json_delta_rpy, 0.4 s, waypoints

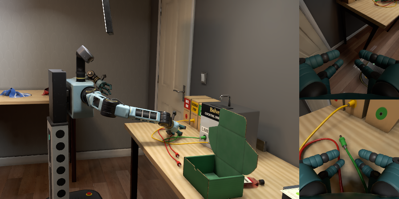R 522 -510 29, 70 48 -52, 57 -82 0, 33, tips 19 -25 109, 19 25 109, -19 21 131, -19 -19 130. L 351 282 154, 50 -65 -57, -79 -61 0, 34, tips 19 25 110, 19 -25 109, -19 -21 131, -19 21 131. Base. Camera -413 -1977 546, 44 88 -18, 90 -44 4

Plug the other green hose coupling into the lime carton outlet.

{"right": {"position": {"x": 6.3, "y": 7.0, "z": 28.3}, "rotation": {"roll": 0.0, "pitch": 0.1, "yaw": 4.9}, "thumb": {"thumb_x": 0.0, "thumb_y": 0.4, "thumb_z": -0.3}, "index": {"index_x": 0.0, "index_y": 0.3, "index_z": -0.7}, "middle": {"middle_x": 0.0, "middle_y": -0.6, "middle_z": -0.1}, "ring": {"ring_x": 0.0, "ring_y": -2.5, "ring_z": 1.2}}, "left": {"position": {"x": 0.9, "y": -0.2, "z": -0.2}, "thumb": {"thumb_x": 0.0, "thumb_y": 0.1, "thumb_z": 0.1}, "index": {"index_x": 0.0, "index_y": -0.3, "index_z": 0.1}, "middle": {"middle_x": 0.0, "middle_y": -0.7, "middle_z": -0.3}, "ring": {"ring_x": 0.0, "ring_y": 0.5, "ring_z": -0.6}}, "base": {"forward": -0.1, "left": -0.1, "turn_left": 0.0}}
